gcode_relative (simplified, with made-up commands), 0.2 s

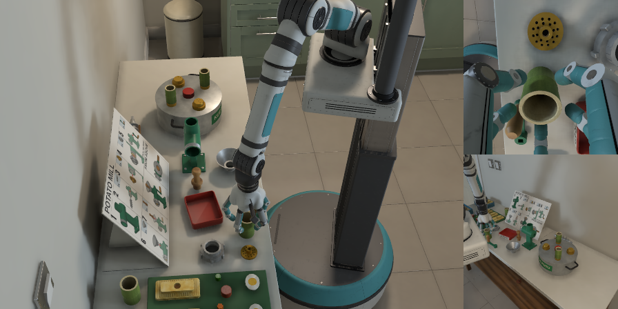R 285 463 68, 0 0 -100, 83 -56 0, 64, tips 0 -40 147, 38 -13 146, 24 33 146, -23 32 147, -38 -13 146. Base. Camera 154 1493 1380, 12 -70 -71, -98 -18 1

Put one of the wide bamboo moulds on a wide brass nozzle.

G91 G1 X-0.1 Y-0.1 Z-4.2 A0.0 B0.0 C0.0 S59.8
